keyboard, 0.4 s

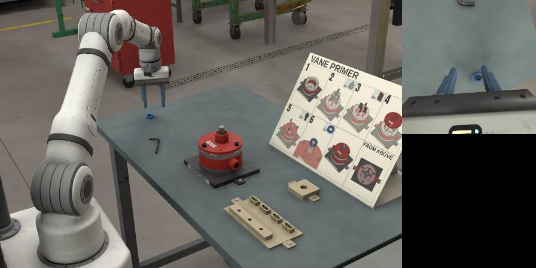R -187 708 1653, 0 100 -1, -100 0 -8, 48. Camera 1632, -2 45 89, 100 4 0

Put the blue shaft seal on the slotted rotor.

> a19 f34 w39 q5
